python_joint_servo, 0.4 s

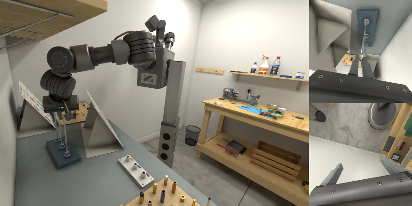R joints -2 133 5 111 -74 40 119, 359 -530 1316, 0 0 -100, 0 100 0, 110. L joints 79 119 -96 94 -54 38 34, 230 666 1085, 48 -39 -79, 63 77 0, 12. Torso joints 870. Base. Camera -301 1072 1341, 29 -92 -28, -94 -33 9
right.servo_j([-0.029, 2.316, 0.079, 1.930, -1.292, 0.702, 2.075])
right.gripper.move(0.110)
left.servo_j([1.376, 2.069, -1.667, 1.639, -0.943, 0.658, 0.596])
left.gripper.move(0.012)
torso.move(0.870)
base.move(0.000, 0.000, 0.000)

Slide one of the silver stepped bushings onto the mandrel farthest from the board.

right.servo_j([-0.030, 2.316, 0.079, 1.929, -1.292, 0.701, 2.074])
left.servo_j([1.386, 2.063, -1.699, 1.634, -0.922, 0.653, 0.593])
left.gripper.move(0.009)
